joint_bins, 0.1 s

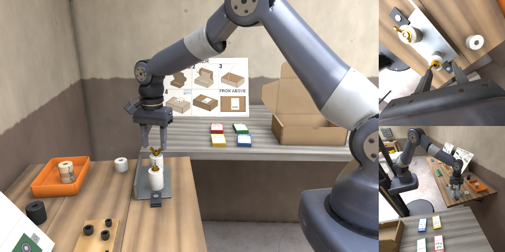R joints 41 53 61 0 65 77, 492 -369 892, 0 1 -100, 88 -47 0, 50. Torso joints 488. Base. Camera 482 437 1253, -11 -93 -35, -99 13 -1

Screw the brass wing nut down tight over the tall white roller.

124 128 128 128 128 132 117 128 128 128 128
